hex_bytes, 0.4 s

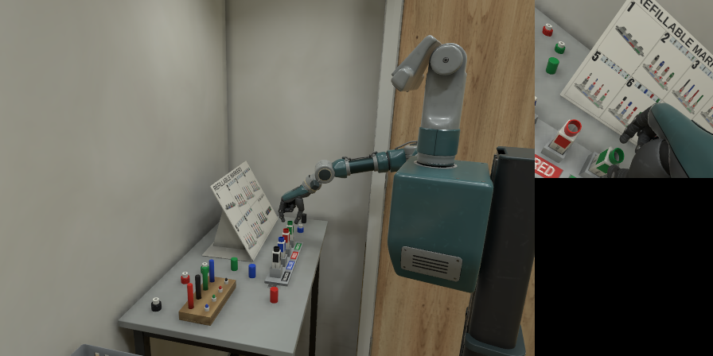R 87 502 1278, -7 100 0, -97 -6 25, 19, tips 15 23 124, 16 70 126, 7 44 66, -10 42 58, -22 42 53. Base. Camera 617, 0 26 97, 100 -1 0

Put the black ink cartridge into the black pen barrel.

B9498470F8337F6804CBD80080C8008008008007F380383A8087DD82580A7E7834800800800
